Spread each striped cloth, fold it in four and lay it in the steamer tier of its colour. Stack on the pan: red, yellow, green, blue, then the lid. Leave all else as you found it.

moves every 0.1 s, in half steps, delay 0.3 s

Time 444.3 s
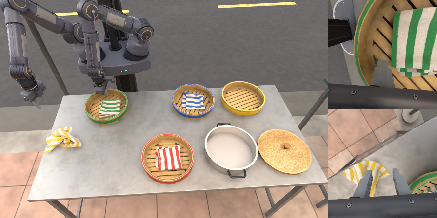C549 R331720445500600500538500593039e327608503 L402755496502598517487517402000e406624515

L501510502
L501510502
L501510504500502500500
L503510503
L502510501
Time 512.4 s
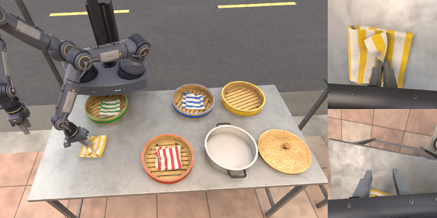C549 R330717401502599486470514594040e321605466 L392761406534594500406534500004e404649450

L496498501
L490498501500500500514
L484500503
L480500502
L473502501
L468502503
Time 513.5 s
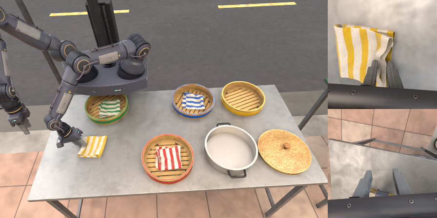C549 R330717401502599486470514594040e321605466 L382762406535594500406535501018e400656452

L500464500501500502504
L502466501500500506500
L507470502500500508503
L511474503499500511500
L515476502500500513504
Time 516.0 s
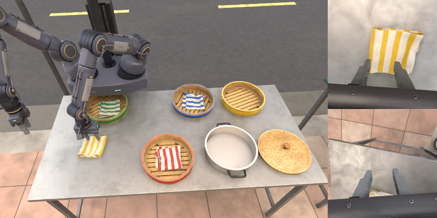C549 R330717401502599486470514594040e321605466 L404747405504600501400503503045e428626444

L513530502500502508500
L509530502499502504500
L507530502
L505530503
L505528503
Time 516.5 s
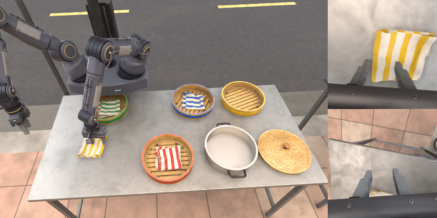C549 R330717401502599486470514594040e321605466 L408756405495600500400495505048e434631438

L504516501
L502504501
hold
hold
hold
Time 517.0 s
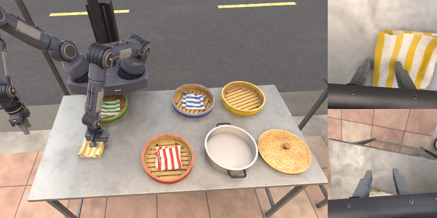C549 R330717401502599486470514594040e321605466 L409762404495600500400495505048e433635436

L502500501
L501502502
L501504502
L501504502
L502504501
L502504501
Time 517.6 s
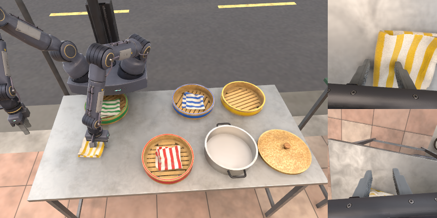C549 R330717401502599486470514594040e321605466 L409763405495600500400495505048e433636436

L501504502
L501504502
L501504502
L501504502
hold
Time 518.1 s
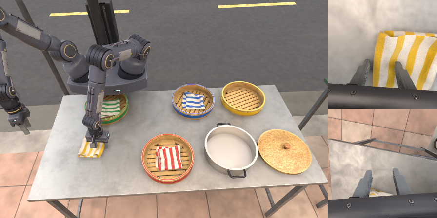C549 R330717401502599486470514594040e321605466 L409764405495600500400495505048e433637436

L502504501
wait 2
L501504502500500500500
hold
L501504502501500502495
L499502502
L494502502501500502490
L492502502
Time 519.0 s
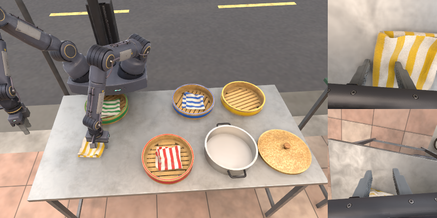C549 R330717401502599486470514594040e321605466 L409764405495600500400495505048e434637435

L490502503499500502485
L495502504
L495502504501500502495
L495502504
L495504504501500502495
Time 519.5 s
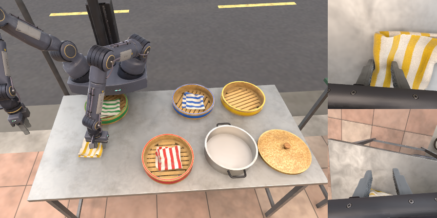C549 R330717401502599486470514594040e321605466 L407764405493600500400493505033e433637435

L495502504
L495502504500500500495
L495504504
L495504504501500502495
L495504504
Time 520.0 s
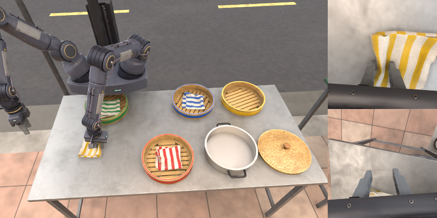C549 R330717401502599486470514594040e321605466 L405764405492600501400492505019e433637435

L497504503500500500495
L495502504500500500500
L495504504500500500497
L495504504
hold
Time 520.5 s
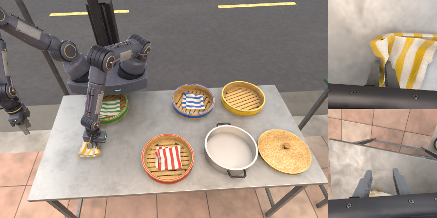C549 R330717401502599486470514594040e321605466 L404764405491600500401491505009e433638435

hold
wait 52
L501502502
L501504504501500498500
L501502504501500496500
hold
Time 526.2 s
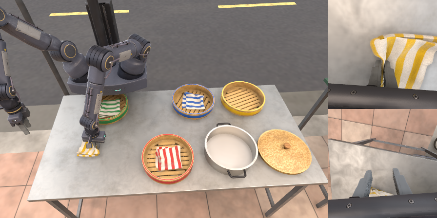C549 R330717401502599486470514594040e321605466 L403764405491600500401491505005e432638435

L501500504499500496500
L501496504
L497486503
L494472502
L492460502
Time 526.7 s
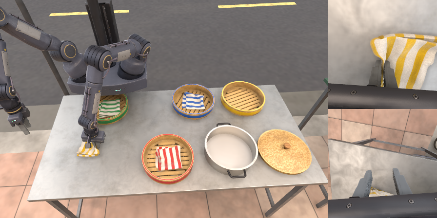C549 R330717401502599486470514594040e321605466 L403764405494600500400494506005e430637437

L490454503
L488450501501500498500
L486446502501500496500
L484444503499500496500
L484442503499500496500
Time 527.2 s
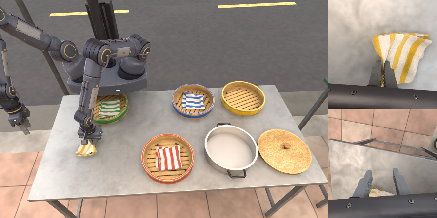C549 R330717401502599486470514594040e321605466 L400753405495600501400495505005e430630441

L487442504500500494500
L491446505
L499450504499496498500
L510456507499494498500
L521458508500494500500
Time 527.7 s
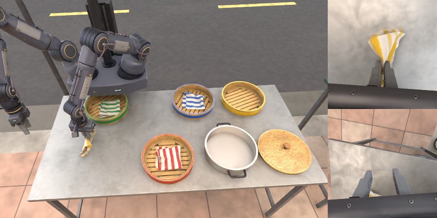C549 R330717401502599486470514594040e321605466 L396738405499600500400499505005e428621448

L530456510500494500500
L538458510500494500500
L541462513500494500500
L546468514500494500500
L548470513500494500500
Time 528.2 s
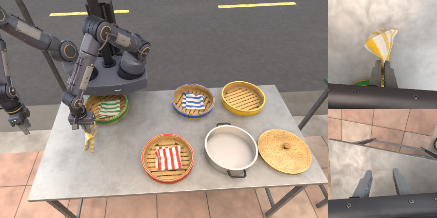C549 R330717401502599486470514594040e321605466 L402727407500600500400500499005e434612453

L548476513500494500500
L547482511502494499500
L545488512502490499500
L539492512500486500500
L524496510500490500500
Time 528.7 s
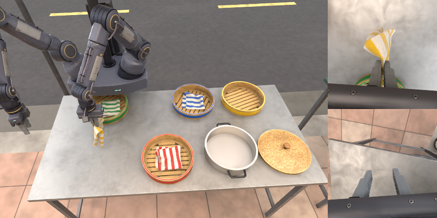C549 R330717401502599486470514594040e321605466 L414720410500600500400500494005e443605458

hold
hold
hold
L521496507499492498500
L539494512499484498500
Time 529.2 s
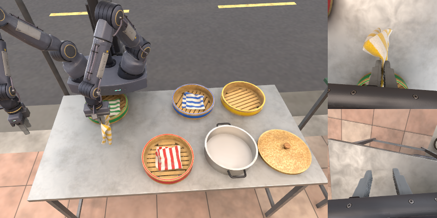C549 R330717401502599486470514594040e321605466 L419719412499600501401500487005e446603459

L546494514498482501500
L548494515500482500500
L548494513500482500500
L550494513500482500500
L550494515500482500500
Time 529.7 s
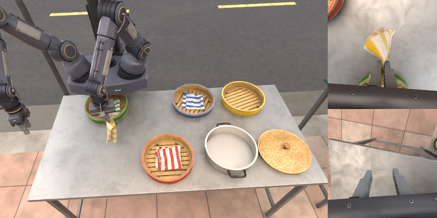C549 R330717401502599486470514594040e321605466 L428718414500600500403500475004e450600462

L551494517500482500500
L551494517500482500500
L552496514500482500500
L552496514500482500500
L553496516500482500500
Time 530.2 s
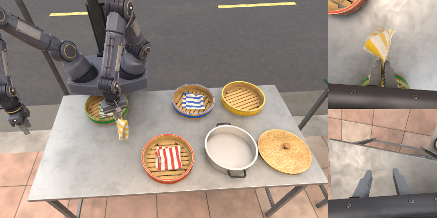C549 R330717401502599486470514594040e321605466 L442716418500600500409500458004e456597466

L555496517500482500500
L556496515500484500500
L556496515499482498500
L559496516501482498500
L557496517500482500500
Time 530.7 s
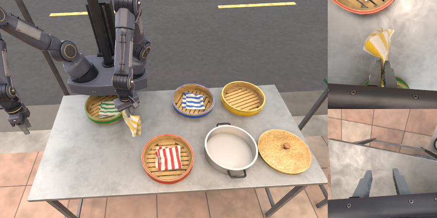C549 R330717401502599486470514594040e321605466 L456716421499600500417499444004e464595469

L559498518500482500500
L561498518500482500500
L561496518500482500500
L561496518500482500500
L564498519500482500500
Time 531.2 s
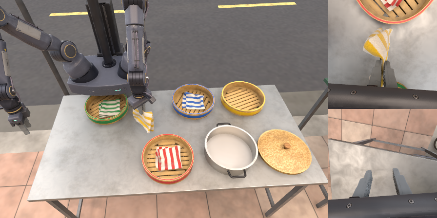C549 R330717401502599486470514594040e321605466 L472715426500600500428500430004e471594473

L564500519500482500500
L566498518499482498500
L566498518499482498500
L566498518500482500500
L566498518500482500500
